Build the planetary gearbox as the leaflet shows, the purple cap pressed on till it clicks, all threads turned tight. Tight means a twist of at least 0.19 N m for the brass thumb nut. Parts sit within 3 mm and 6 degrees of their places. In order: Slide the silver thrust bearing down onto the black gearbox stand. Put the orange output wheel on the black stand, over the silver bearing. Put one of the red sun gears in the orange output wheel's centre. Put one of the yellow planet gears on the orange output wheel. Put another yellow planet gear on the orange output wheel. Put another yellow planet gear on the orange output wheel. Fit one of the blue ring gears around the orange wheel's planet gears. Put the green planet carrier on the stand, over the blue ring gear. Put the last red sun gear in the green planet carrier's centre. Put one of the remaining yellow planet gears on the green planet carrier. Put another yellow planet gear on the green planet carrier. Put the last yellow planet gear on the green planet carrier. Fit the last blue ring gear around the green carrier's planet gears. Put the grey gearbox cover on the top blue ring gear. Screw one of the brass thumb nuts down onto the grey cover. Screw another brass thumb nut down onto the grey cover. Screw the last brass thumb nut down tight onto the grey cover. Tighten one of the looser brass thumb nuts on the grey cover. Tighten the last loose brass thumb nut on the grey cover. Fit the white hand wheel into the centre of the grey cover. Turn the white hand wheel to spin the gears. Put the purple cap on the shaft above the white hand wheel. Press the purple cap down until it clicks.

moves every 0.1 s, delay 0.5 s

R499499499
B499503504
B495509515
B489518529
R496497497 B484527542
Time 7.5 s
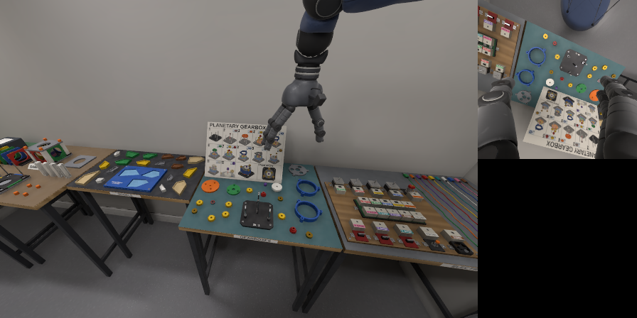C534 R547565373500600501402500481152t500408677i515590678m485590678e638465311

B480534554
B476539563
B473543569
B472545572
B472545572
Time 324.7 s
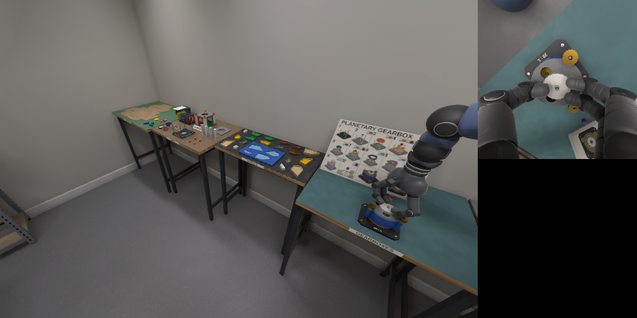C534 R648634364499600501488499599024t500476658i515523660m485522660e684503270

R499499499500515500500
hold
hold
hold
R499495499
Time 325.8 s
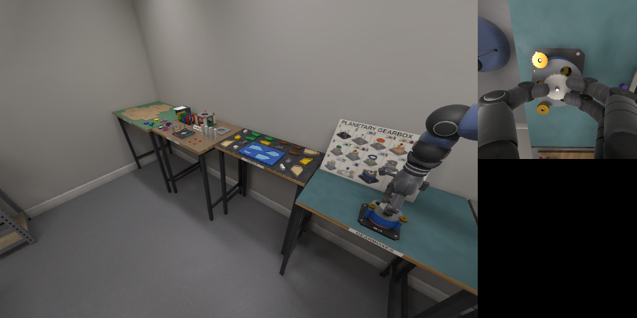C534 R648634364500600501566499575024t500476658i515523660m485522660e688510268

R500502499500481500500
R499504499
R499504499
R499502499500509500500
R499500499500528500500m500501501
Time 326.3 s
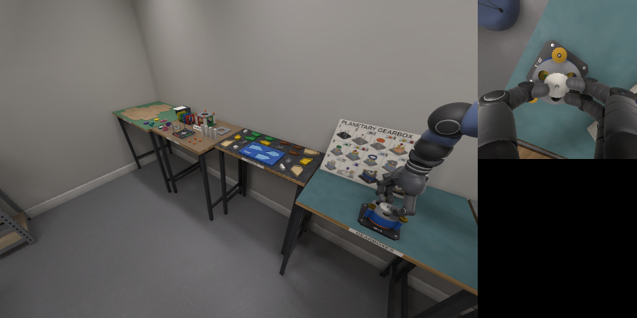C534 R648632364500600501505499600024t500476658i515523660m485522660e685504269

R499500499500543500500e506513498
R499500499500547500500t500500501i500500501
R499500499500547500500
R499500499500533500500
Rt500500501m500501501
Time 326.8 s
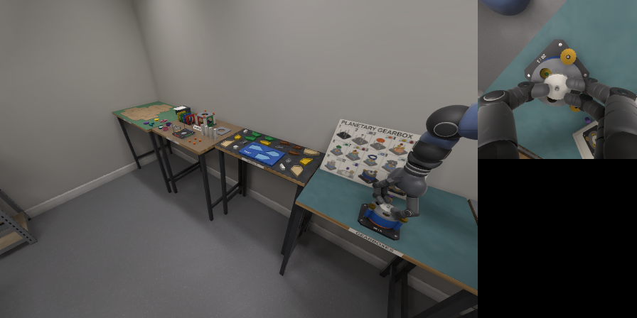C534 R648634364499600501493499600024t500476658i515523660m485522659e685505270

hold
hold
hold
R499501499500501500500
Ri500501501
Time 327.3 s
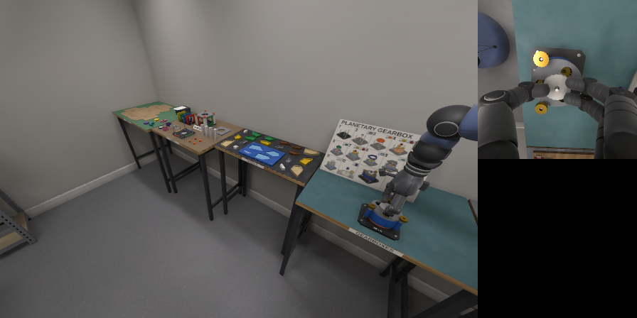C534 R648634364500600502564499577024t500476658i515522660m485522660e688511268

Rm500501502
hold
Rt500499501
hold
R499495499500499500500t500502500i500498500m500499500
R500484500500497500500t500506497i500495498m500495498
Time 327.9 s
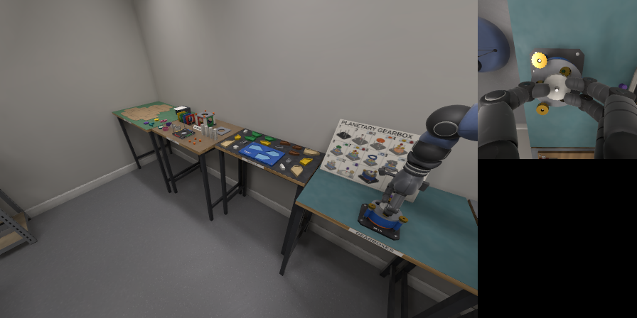C534 R648634364500600502566499575023t500477658i515522660m485522660e688511269

R507481506500488500500t500511494i500490495m500490495e495488501
R518487515500473500500t500510495i500491496m500491496e494489508
R525495521500463500500t500497503i500502502m500502502e494493514
R527501523500460500500e494495517
R526503523500460500500i500506503e494496519
R526507521501462499500t500497501e493497521
R514505512501478499500
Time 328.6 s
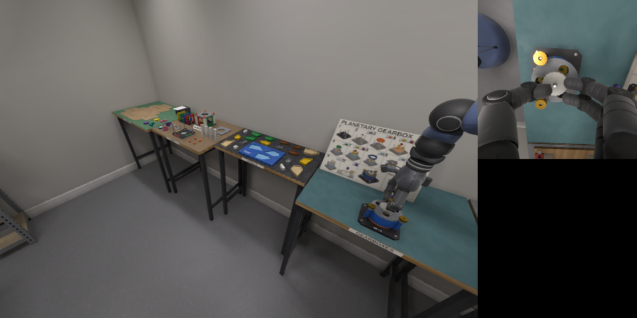C534 R650630365500600502559499581013t500482656i515518658m485518658e686507268

R504501502501493499500
R499498499
R498498498501500500500
hold
hold
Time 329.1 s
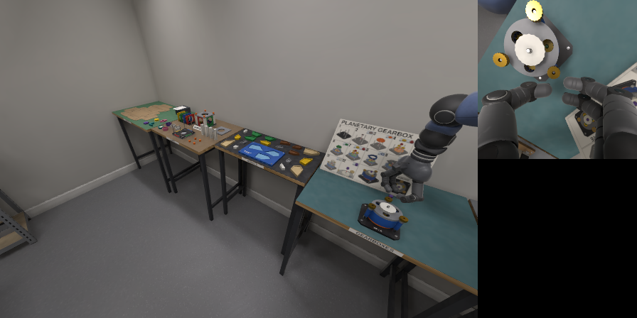C534 R664631378499600500490500600018t500479659i515519660m485519660e682503277

R505503504500491500500
R512508510500482500500
R517513514500475500500
R520516517500470500500
R523517519501467499500e491501528
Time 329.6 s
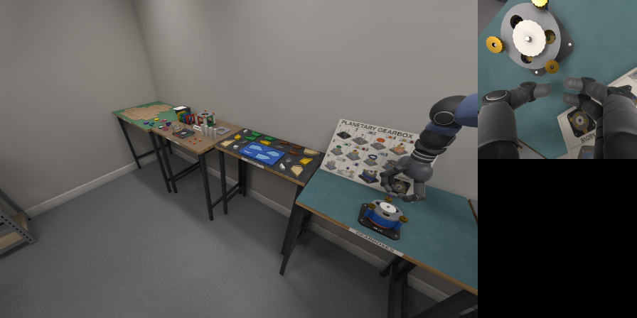C534 R665631379499600501484499599018t500479659i515520660m485520660e682503278

R523517519501466499500e489500529
R520514517501469500500e490502527
R517512514501474500500e491504524
R513509510501480499500
R510506507501484499500
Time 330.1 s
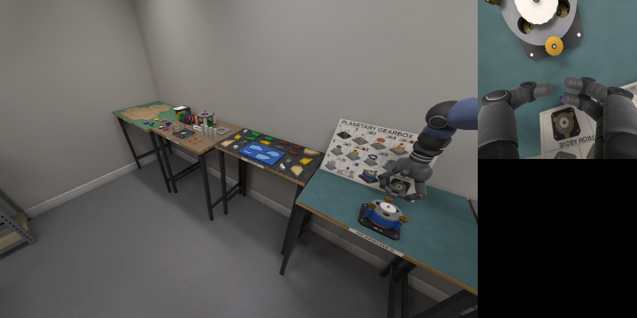C534 R672638385499600500450500586018t500479659i515520660m485520660e680503286

R505502504501492500500
R501499500501498500500
hold
hold
R498505498500498500500
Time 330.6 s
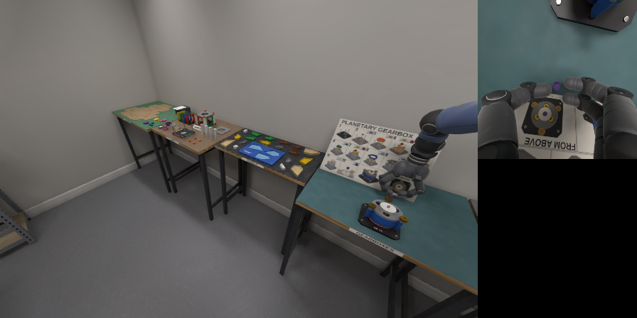C534 R683646394500600499412500548018t500479659i515520660m485520660e674502299

R498511497500496500500
R499515498
R499514498
R499508498
R499501499
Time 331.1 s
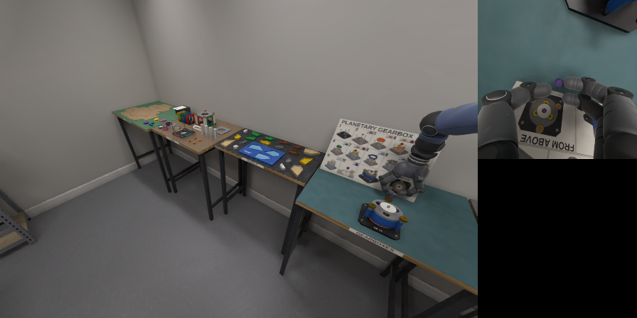C534 R685647395500600500409500542018t500479659i515520660m485520660e673502300

hold
hold
Rt500506500i500495500m500495500
hold
Ri500495500
